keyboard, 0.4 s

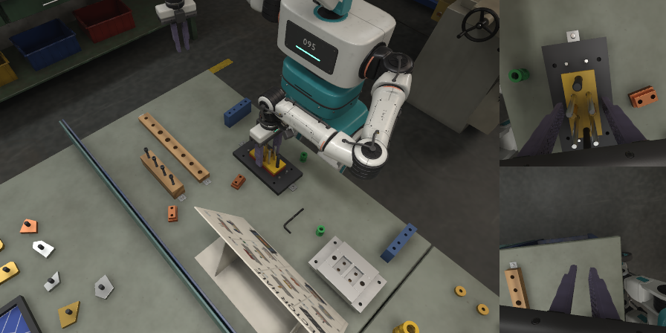R -246 790 1105, 0 100 -1, 89 1 46, 22. L 67 929 699, 0 100 0, -74 0 -68, 68. Base. Camera 983, 1 82 58, 100 -1 0

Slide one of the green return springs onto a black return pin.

L> d3 r71
